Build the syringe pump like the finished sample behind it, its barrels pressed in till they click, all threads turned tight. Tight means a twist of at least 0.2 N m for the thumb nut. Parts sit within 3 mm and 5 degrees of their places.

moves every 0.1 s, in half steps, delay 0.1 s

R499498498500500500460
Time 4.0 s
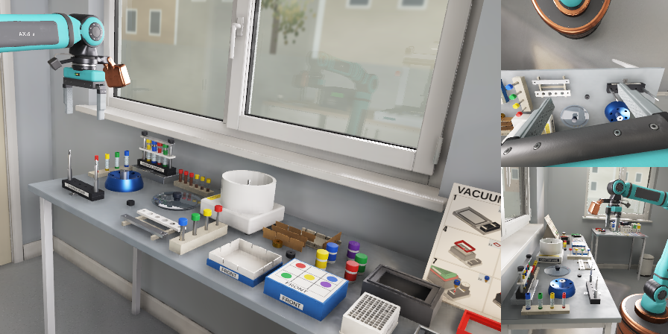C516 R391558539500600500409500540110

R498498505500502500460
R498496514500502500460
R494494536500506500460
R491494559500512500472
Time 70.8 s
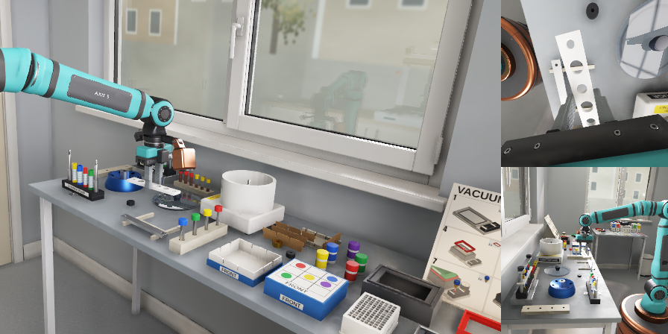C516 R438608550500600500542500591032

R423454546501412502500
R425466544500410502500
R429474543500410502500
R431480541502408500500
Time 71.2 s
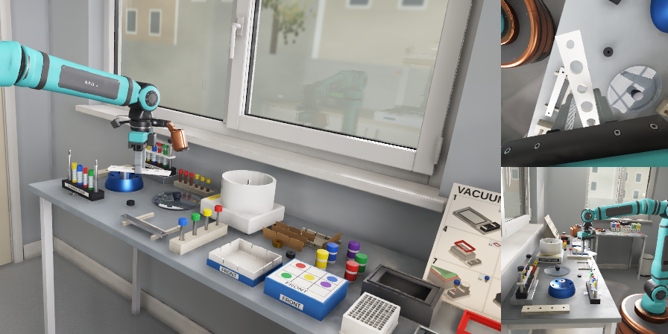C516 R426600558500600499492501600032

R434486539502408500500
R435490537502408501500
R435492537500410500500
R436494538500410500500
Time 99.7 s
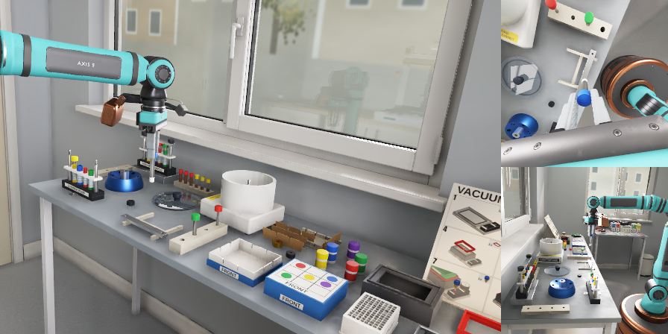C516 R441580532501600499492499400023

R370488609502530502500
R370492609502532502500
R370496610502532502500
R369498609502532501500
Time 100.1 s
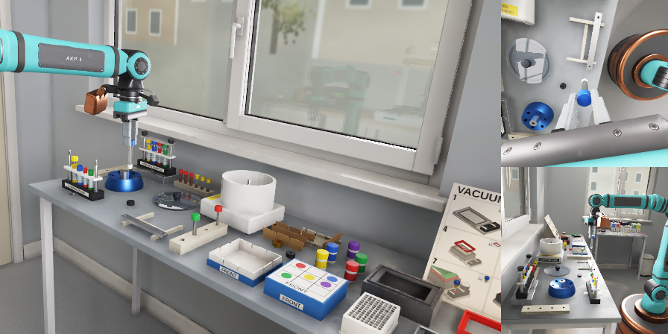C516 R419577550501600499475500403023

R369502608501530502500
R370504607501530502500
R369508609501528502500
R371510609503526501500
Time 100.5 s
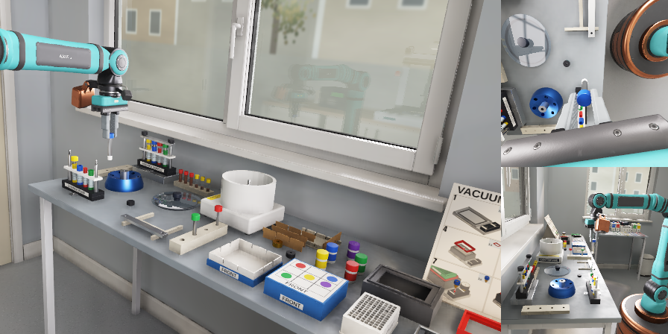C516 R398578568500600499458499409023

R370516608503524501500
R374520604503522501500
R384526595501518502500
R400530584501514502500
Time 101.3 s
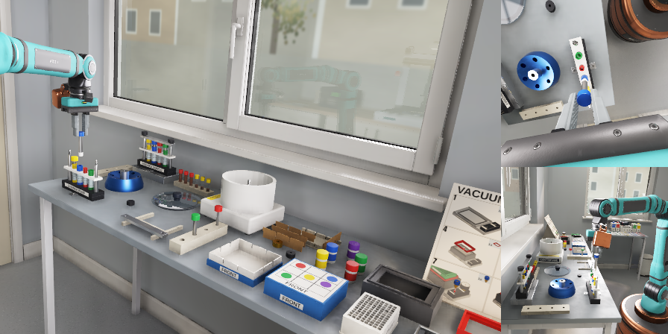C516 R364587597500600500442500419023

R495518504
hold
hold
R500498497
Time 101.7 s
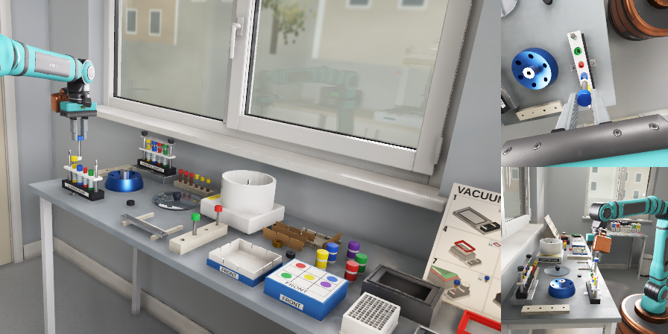C516 R362590598500600500442500419023

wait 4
R502496496
hold
hold
R503498498
hold
hold
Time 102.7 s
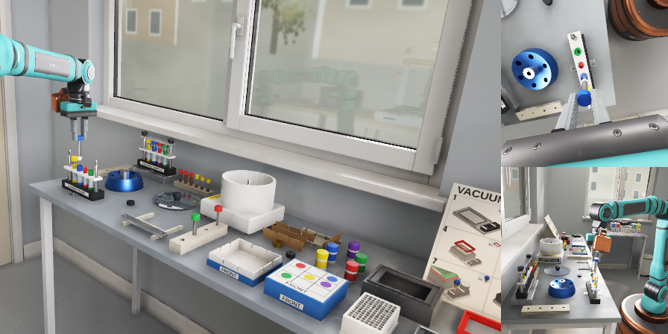C516 R363590598500600500442500419023

hold
R499506498
R499516498
R497522500
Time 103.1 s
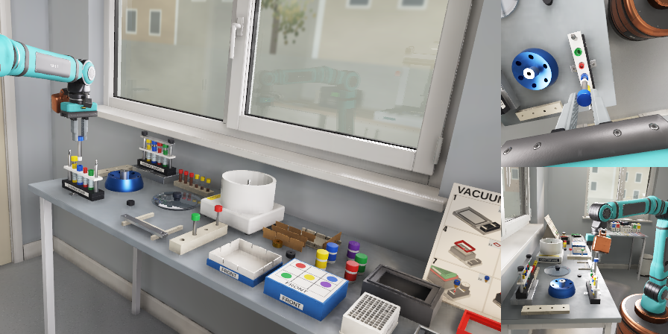C516 R363591598500600500442500419023

R500524500
R500526500
R500528497
R500538497
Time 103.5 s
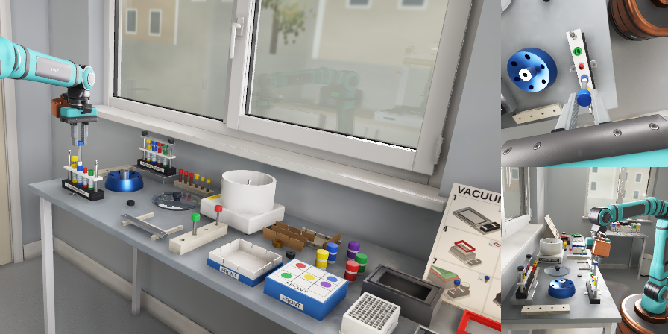C516 R363595598500600500442500419023

R500550497
R500560497
R500562497
R501550494
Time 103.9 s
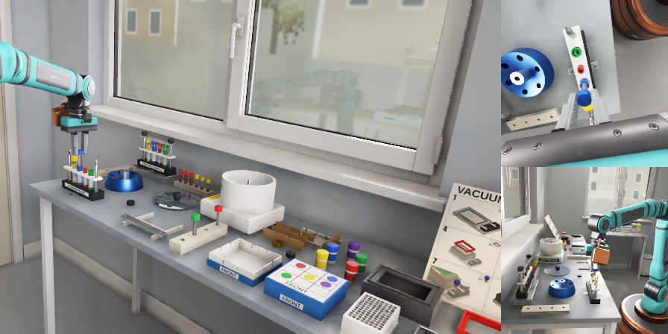C516 R363604598500600500442500419023

R500534497
R500518497
R500508497
hold
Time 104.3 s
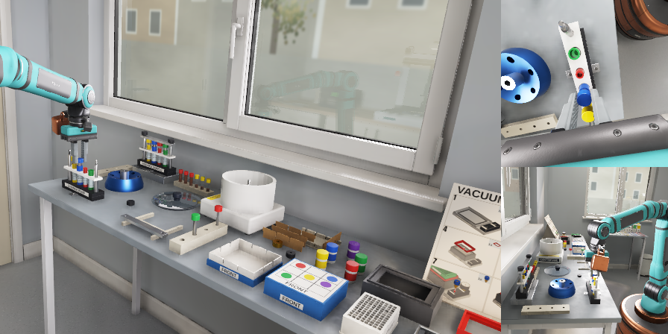C516 R363610598500600500442500419023

hold
R500500497500500500513
hold
hold
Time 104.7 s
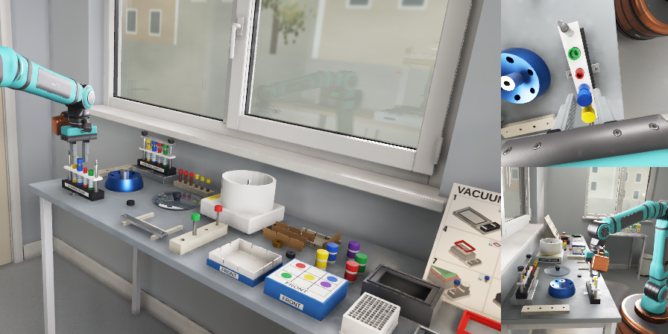C516 R363611598500600500442500419036

hold
R500494497
R500488497
R503476498
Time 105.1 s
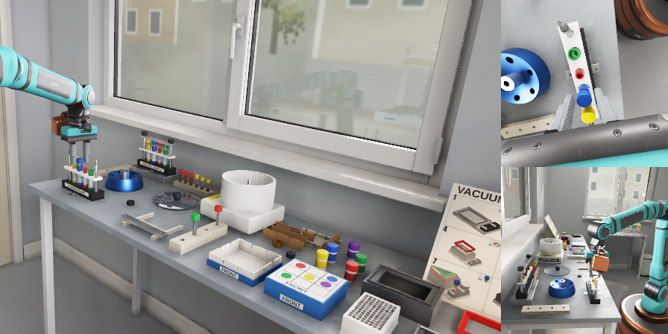C516 R363611598500600500442500419036

R513458493
R529444486
R561442468
R594448452
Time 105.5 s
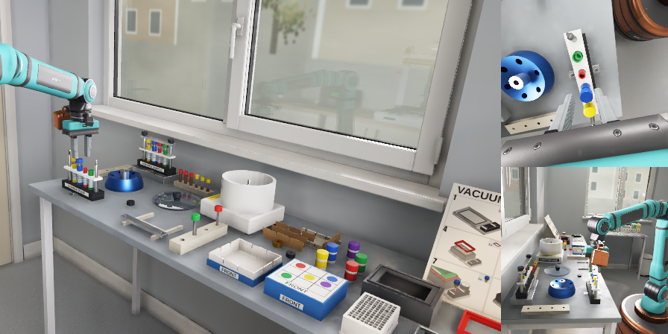C516 R365604597500600500442500419036

R620460441
R633468434500500500507
R639478432
R642484430499500498500
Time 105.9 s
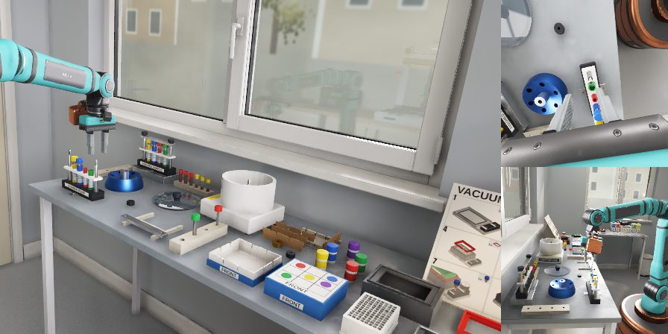C516 R385598588499600500442500419043

R643488429
R643490429
R643494432
R643496432
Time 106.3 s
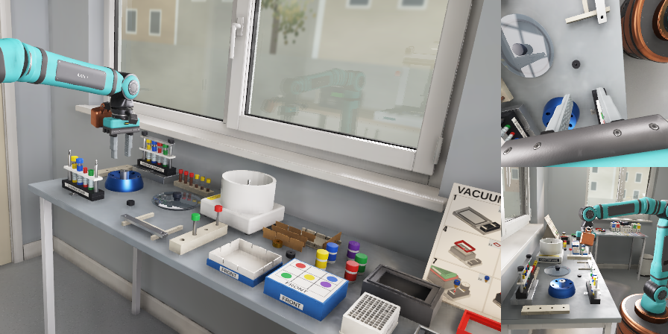C516 R409596576499600500442500419043

R643498432
R643498429
R643498429
R643500429
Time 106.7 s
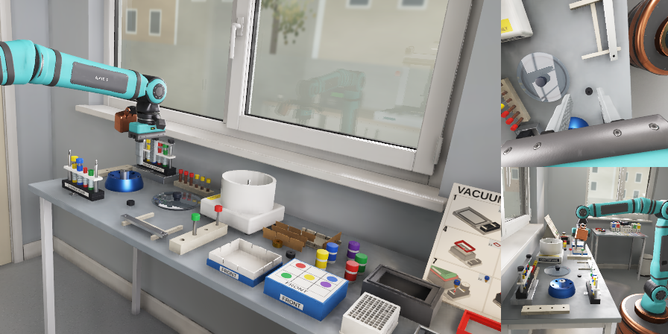C516 R433596565499600500442500419043

R642504430
R643506432
R643508432
R641512433
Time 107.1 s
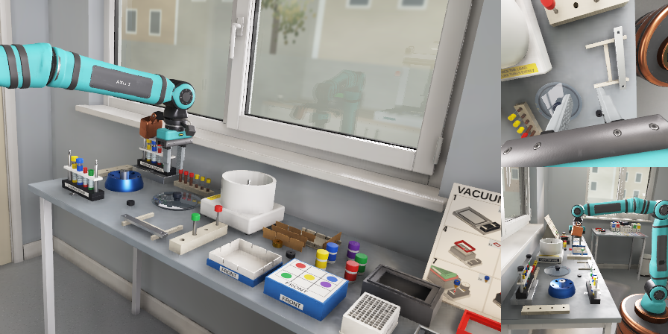C516 R457596554499600500442500419043

R639518432
R631522435
R618528442
R600534450
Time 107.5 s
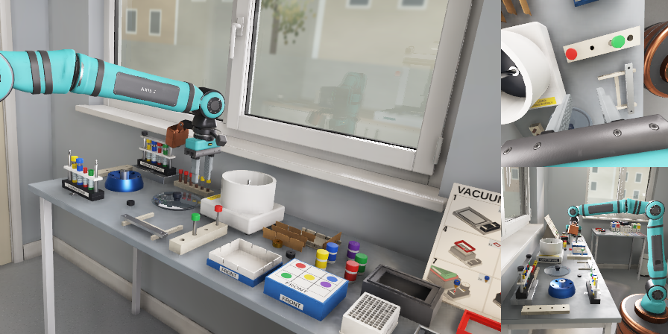C516 R480599543499600500442500419043

R575540463
R549544475
R525538487
R510528493
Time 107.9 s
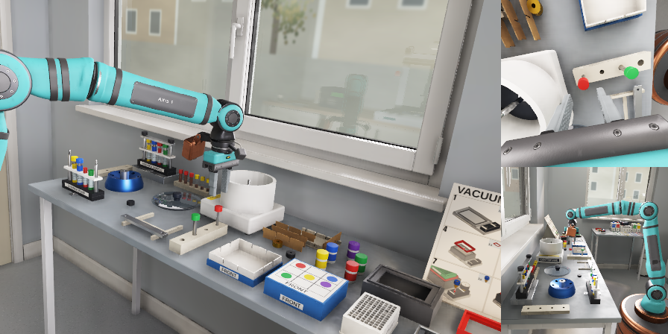C516 R492606537500600500442500419043

R500516497
hold
hold
hold
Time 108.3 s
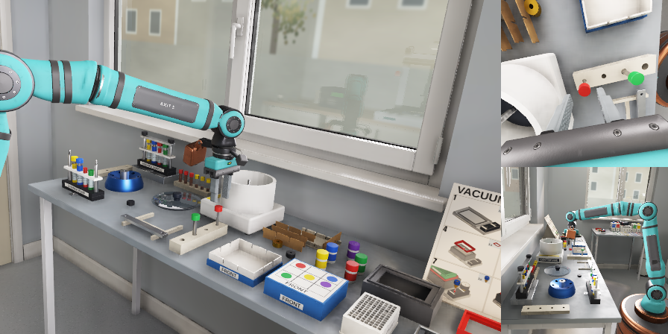C516 R493610536500600500442500419043

hold
hold
R496496501
hold
R496496501
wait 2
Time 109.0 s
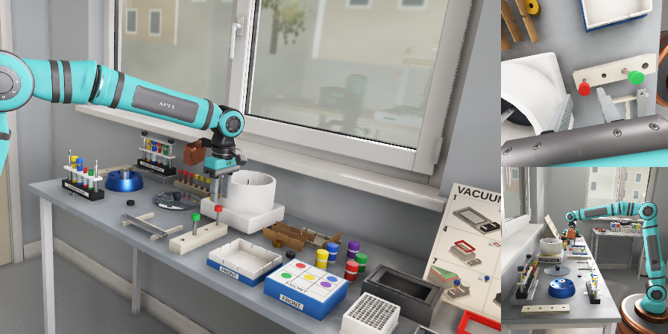C516 R493609537500600500442500419043

R497506500
R497514500
R497530500
R497540500
R497538500
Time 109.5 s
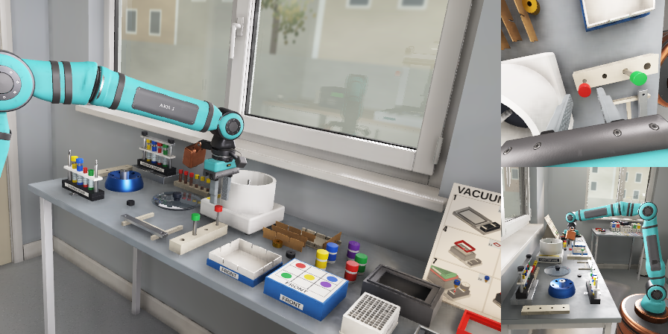C516 R493612537500600500442500419043

R497528500
R496516498
R496508498
hold
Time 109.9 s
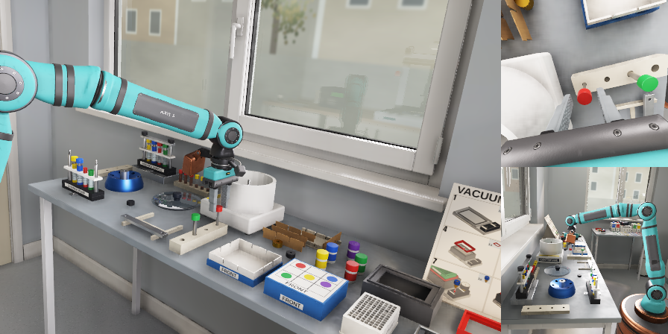C516 R492618537500600500442500419043

hold
R500496500500500500460
R499496498500500500460
R497496500500500500460
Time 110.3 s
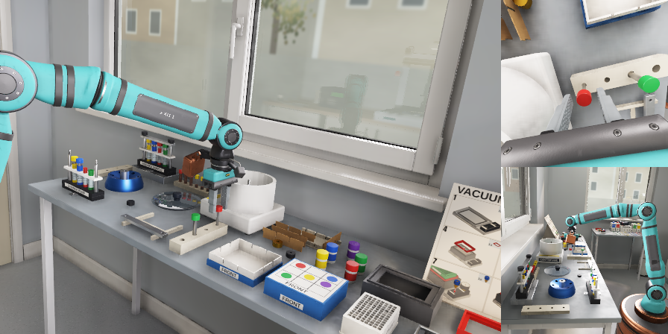C516 R492618537500600500442500419042

R497498500
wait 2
R497488500
R497474500
R497448500
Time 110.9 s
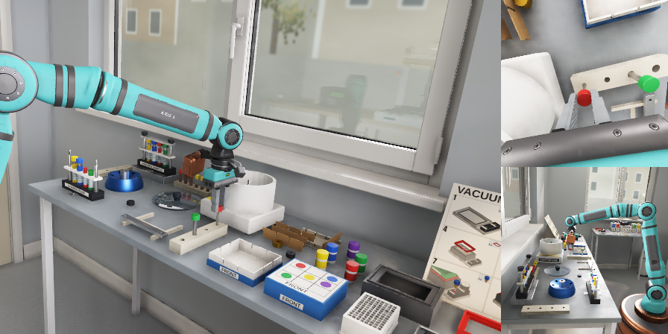C516 R492618537500600500442500419023

R494422499
R482394506
R463376514
R435374527
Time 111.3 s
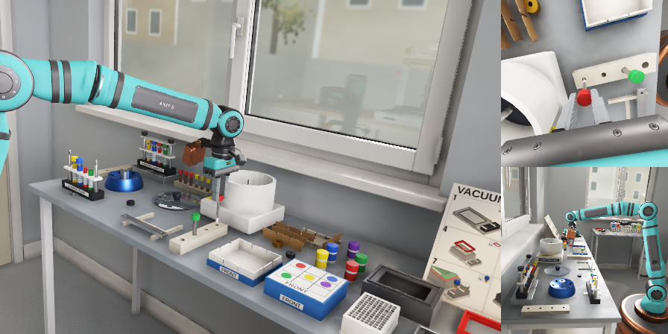C516 R492607537500600500442500419023

R410384540
R386402550
R372420558
R361440560
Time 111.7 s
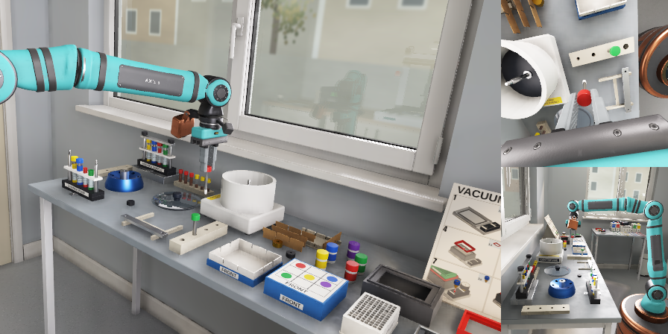C516 R479588543500600500442500419023

R356456564
R352468565
R350476566
R350484566
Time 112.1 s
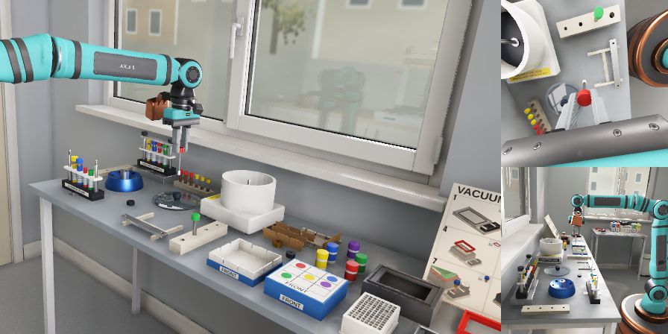C516 R456579554500600499442500419023

R349490567
R350496568
R350500568
R350502566
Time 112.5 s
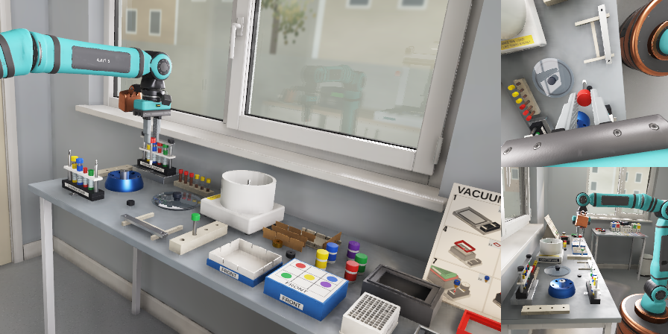C516 R431577565501600499442500419023

R349504567
R349506567
R350510568
R353516566
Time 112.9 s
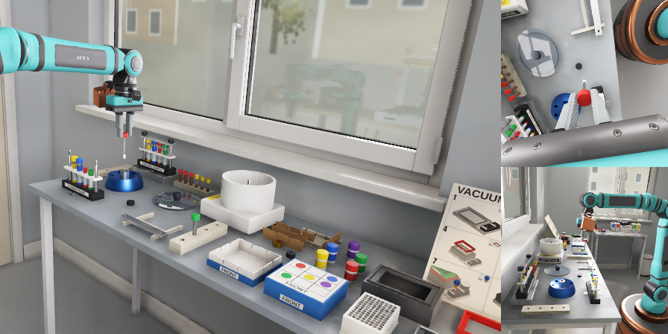C516 R406578576501600499442500419023

R359520564
R372526558
R388530550
R414538537
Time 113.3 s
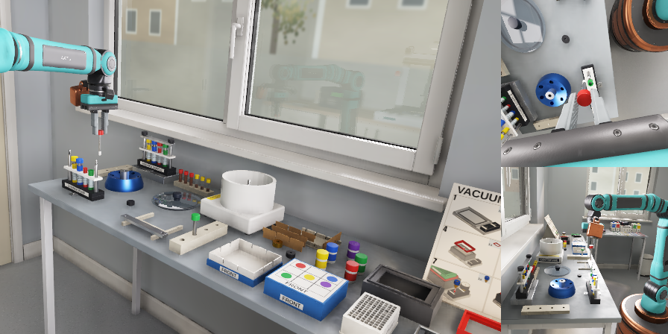C516 R382581587501600499442500419023

R438542527
R464538516
R483528507
R494516502
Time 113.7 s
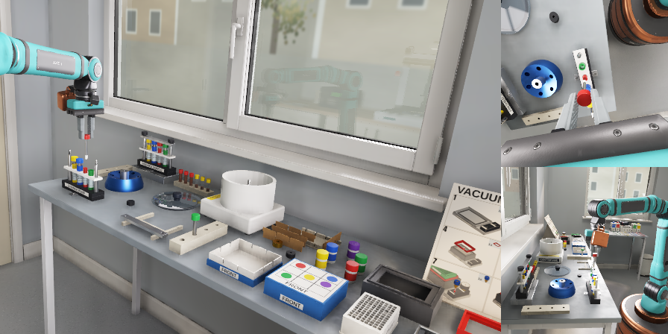C516 R370587593500600500442500419023

hold
hold
R500498497
hold
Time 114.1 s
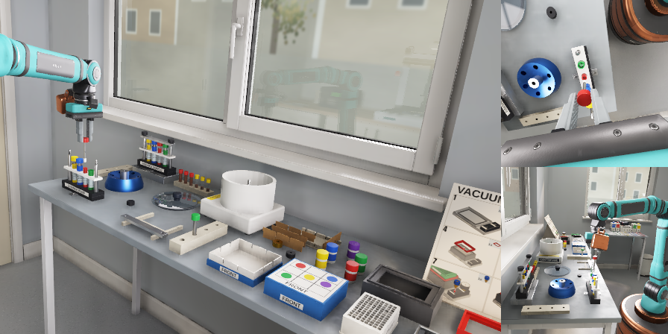C516 R369590593500600500442500419023

hold
R500498497
hold
R502498496
R502498496
R502498496
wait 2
R500506500
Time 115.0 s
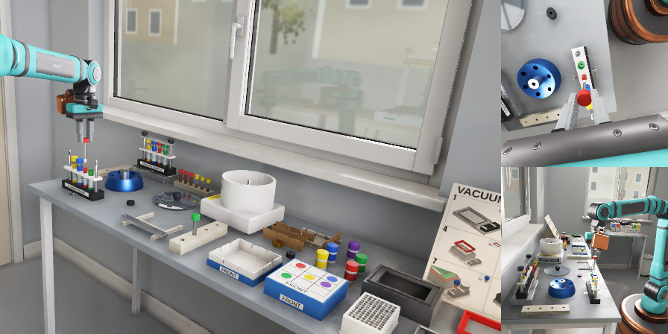C516 R370590593500600500442500419023

R500516500
R500524500
R499526498
R499526498
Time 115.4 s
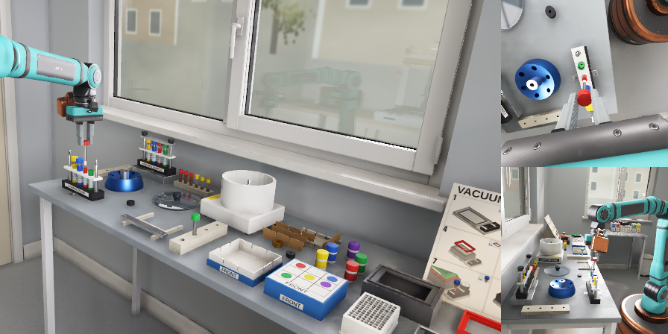C516 R370593593500600500442500419023

R500528497
R500538497
R500550497
R500560497
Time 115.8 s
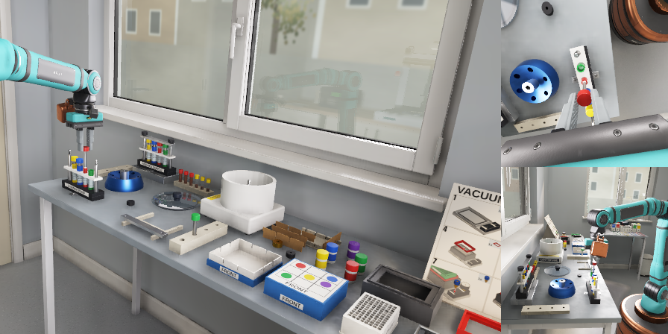C516 R370599593500600500442500419023

R500560497
R500550497
R500534497
R500520497
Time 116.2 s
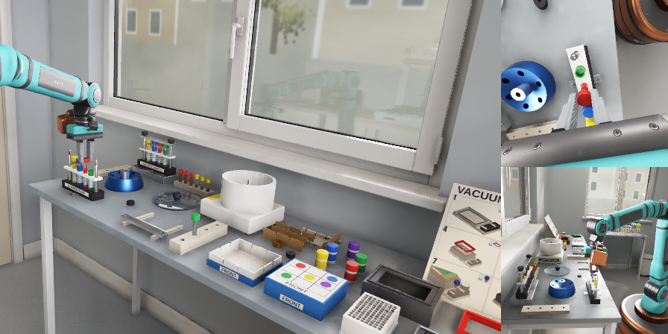C516 R370609593500600500442500419023

hold
R500502497
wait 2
R500498497
hold
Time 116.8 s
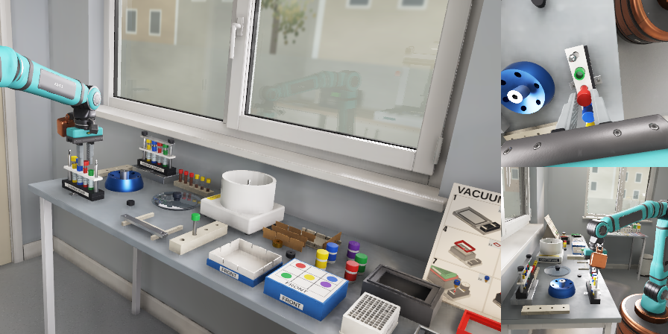C516 R370610593500600500442500419023

hold
hold
R500498500500500500514
hold
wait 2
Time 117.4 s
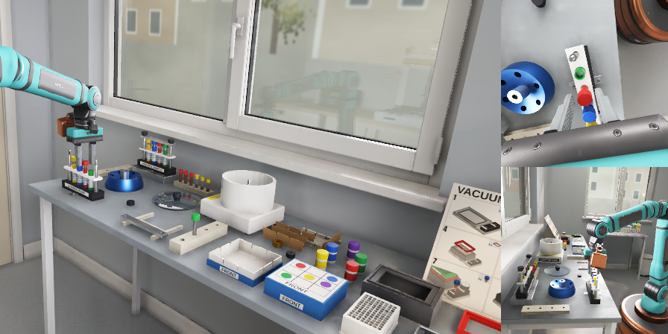C516 R370610593500600500442500419037

R500494497
R500484497
R509478491
R530474476
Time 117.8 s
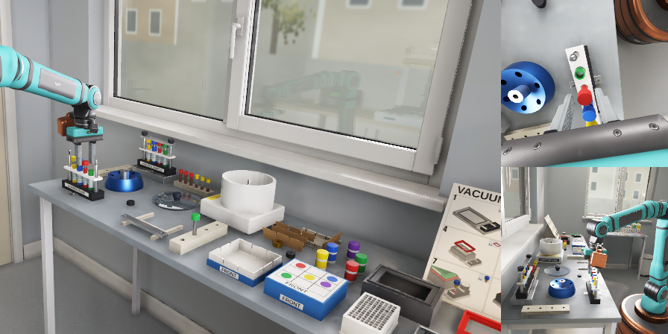C516 R370609593500600500442500419037

R557478456
R588484434
R612490420
R627494409
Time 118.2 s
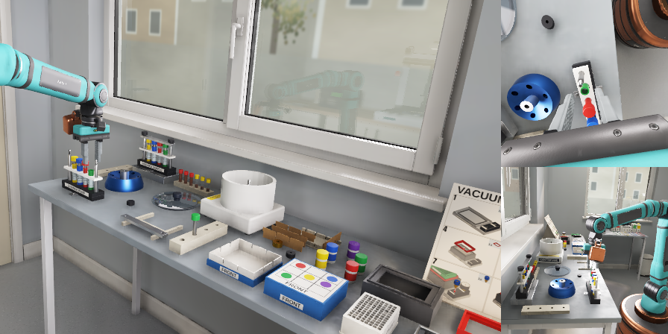C516 R380606586500600500442500419037

R632496403500500500506
R634496401
R635498400
R636498402
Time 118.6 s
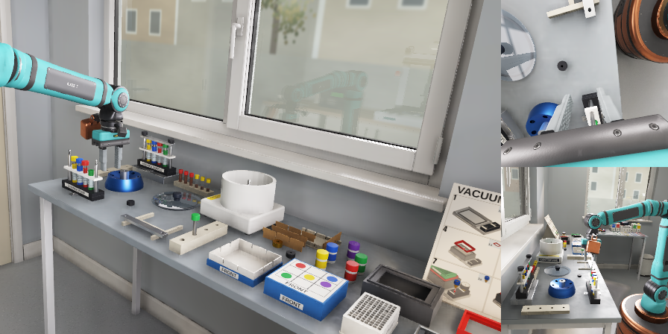C516 R402606570499600500442500419043

R636498402
R636498402
R635498400
R635500400
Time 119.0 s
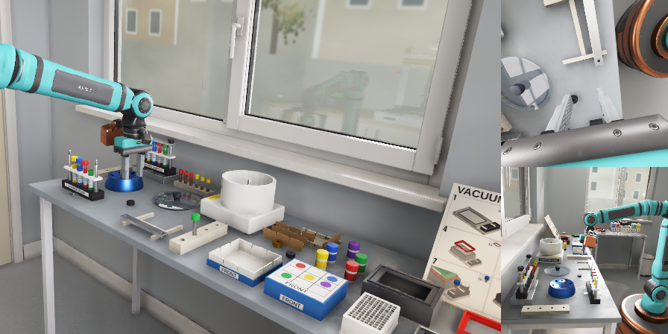C516 R425606554499600501442500419043

R636500402
R636500402
R636500402
R634500401
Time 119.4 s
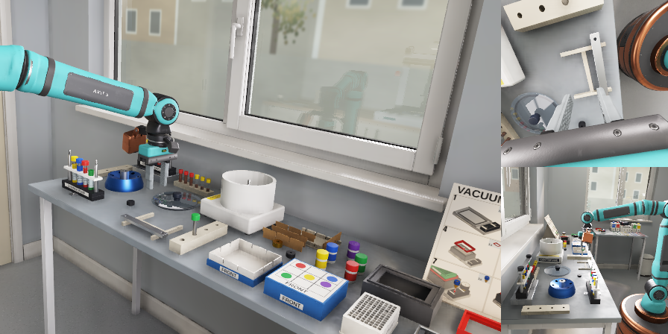C516 R447606538499600501442500419043

R629500405
R617502416498500497500
R602502426
R583506440
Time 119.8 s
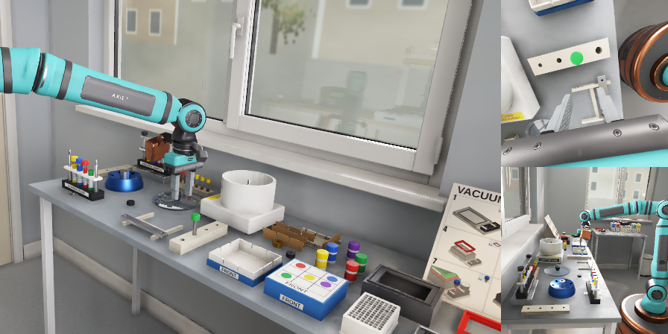C516 R468606523499600501442500419043

R561508454
R535514473
R513516488
hold
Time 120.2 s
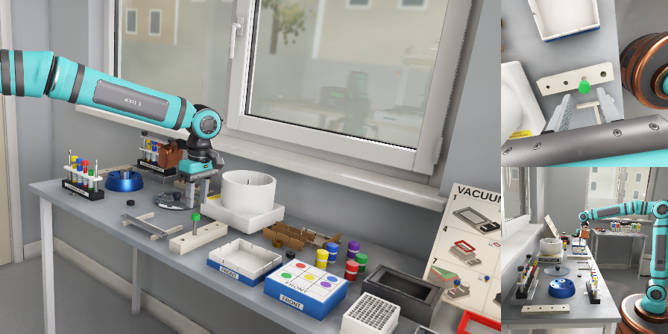C516 R478608516500600500442500419043

hold
hold
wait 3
R496496501
hold
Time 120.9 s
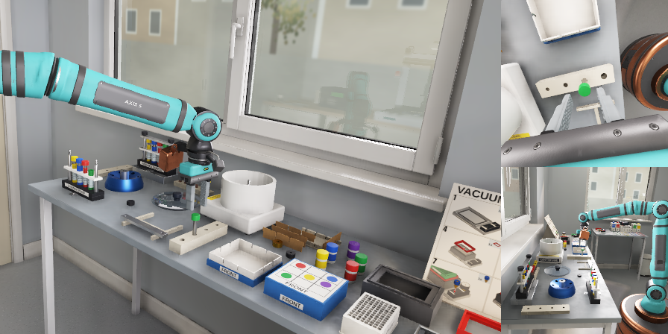C516 R478610516500600500442500419043

hold
hold
R497506500
R497514500
R497530500
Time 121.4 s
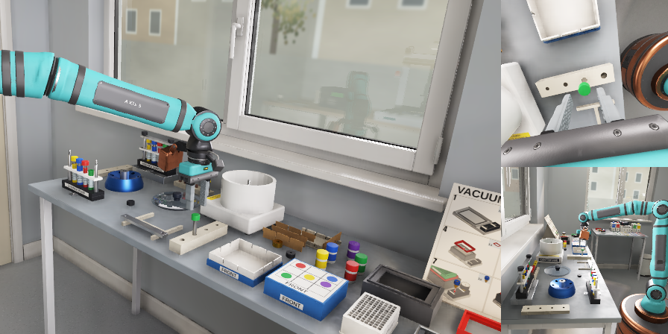C516 R478610516500600500442500419043

R497540500
R497540500
R497530500
R497516500
